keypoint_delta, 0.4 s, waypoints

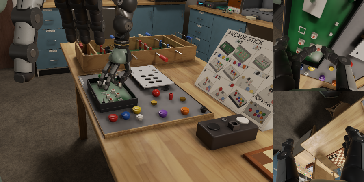R -93 90 310, 0 100 0, 23 0 97, 126, tips 0 -75 145, 23 74 147, 0 74 147, -23 74 147. L -61 424 962, -6 100 -4, 76 7 64, 8, tips 0 14 144, 23 -78 145, 0 -12 146, -23 -81 144. Base. Camera 507, 1 44 90, 100 -2 0

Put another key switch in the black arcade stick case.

R500500500500500500500500500 L424504488493499492499499513t500486493i500500500m500523488r500503502 B500500500
